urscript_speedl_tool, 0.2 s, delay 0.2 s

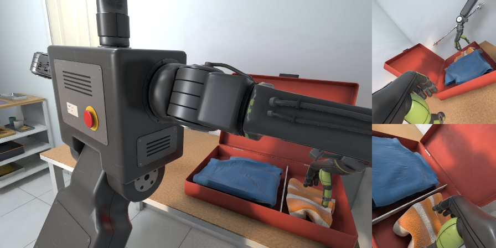R 413 399 560, 0 100 0, 2 0 100, 82, tips 15 -2 124, 21 95 127, 4 96 125, -12 96 122, -27 95 107. L -92 300 904, 46 88 -6, -87 47 13, 42, tips 15 -18 124, 21 -75 125, 4 -75 125, -13 -76 122, -28 -77 110. Base. Camera 501, 1 33 95, 100 -4 0

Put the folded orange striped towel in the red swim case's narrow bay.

speedl(in_tool([0.024, -0.015, -0.007, -0.04, 0.02, -0.67]), a=5) # right
rq_move(69) # right
set_thumb([0.000, 0.023, 0.002]) # right
set_index([-0.001, 0.003, -0.001]) # right
set_middle([0.001, -0.010, 0.000]) # right
set_ring([0.000, -0.005, 0.000]) # right
set_little([-0.003, -0.005, 0.002]) # right
speedl(in_tool([0.000, 0.000, 0.000, 0.00, 0.00, 0.00]), a=5) # left
rq_move(144) # left
set_thumb([0.000, 0.000, 0.000]) # left
set_index([0.000, 0.000, 0.000]) # left
set_middle([0.000, 0.000, 0.000]) # left
set_ring([0.000, 0.000, 0.000]) # left
set_little([0.000, 0.000, 0.000]) # left
set_base([0.000, 0.000, 0.00])
